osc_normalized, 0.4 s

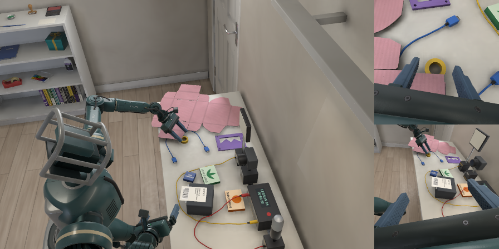R 314 -138 301, 31 87 -39, 91 -14 40, 110. L 449 491 42, 59 -34 -73, -51 -86 -1, 63. Base. Camera 377 -829 1342, 6 73 -68, 99 -14 -7

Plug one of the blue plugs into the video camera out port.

[0.000, 0.000, 0.000, 0.000, 0.000, 0.000, -1.00, 0.062, -0.033, -0.131, -0.004, 0.001, -0.001, -0.04, 0.000, 0.000, 0.000]
